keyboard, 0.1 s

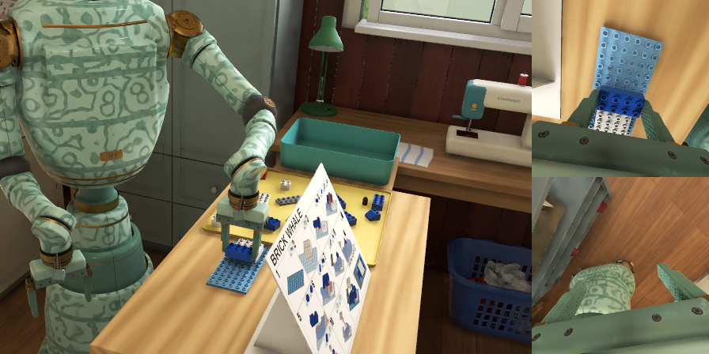R -413 866 1076, 0 100 0, -84 0 -55, 110. L -9 728 1135, 0 100 0, -96 0 30, 62. Base. Camera 1579, 3 43 90, 100 -7 0

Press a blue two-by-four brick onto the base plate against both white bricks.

L> f4 x10
